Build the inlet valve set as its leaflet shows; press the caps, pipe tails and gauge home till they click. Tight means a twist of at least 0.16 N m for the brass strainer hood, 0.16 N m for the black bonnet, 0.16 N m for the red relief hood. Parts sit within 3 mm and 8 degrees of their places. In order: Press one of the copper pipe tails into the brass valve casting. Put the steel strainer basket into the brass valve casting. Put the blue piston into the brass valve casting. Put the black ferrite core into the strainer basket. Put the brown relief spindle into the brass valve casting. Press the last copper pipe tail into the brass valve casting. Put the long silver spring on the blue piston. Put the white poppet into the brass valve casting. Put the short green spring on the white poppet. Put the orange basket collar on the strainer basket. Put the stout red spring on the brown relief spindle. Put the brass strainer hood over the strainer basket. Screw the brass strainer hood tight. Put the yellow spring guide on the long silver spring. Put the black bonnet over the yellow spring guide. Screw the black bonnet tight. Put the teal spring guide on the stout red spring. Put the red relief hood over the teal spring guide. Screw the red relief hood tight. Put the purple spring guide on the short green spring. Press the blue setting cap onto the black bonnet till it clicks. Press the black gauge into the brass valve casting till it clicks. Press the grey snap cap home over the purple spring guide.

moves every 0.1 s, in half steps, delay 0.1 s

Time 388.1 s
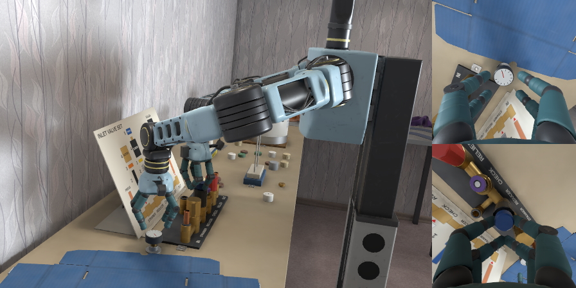C514 R491602534502600500559499420020t518482628i519519630m481505626r481496625e526543602 L468611492500600500404500472043t519529631i519471631m481471631r481529631e512529437

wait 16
R502520502
R502512502
R502502502
R504496502
R504494502
hold
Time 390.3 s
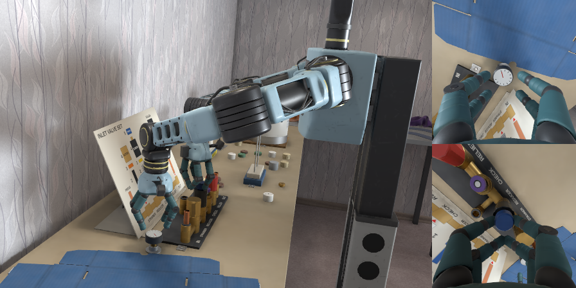C514 R491601534501600500559499420020t518482628i519519630m481505626r481496625e526543603 L467611492500600500404500472043t519529631i519471631m481471631r481529631e512529436

hold
hold
hold
hold
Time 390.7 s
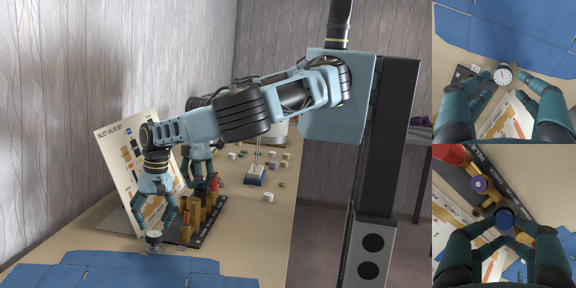C514 R491601534500600500559500419020t518482628i519519630m481505626r481496625e526542603 L467611492500600500404500472043t519529631i519471631m481471631r481529631e512529436

R502498500
R502496500
hold
hold
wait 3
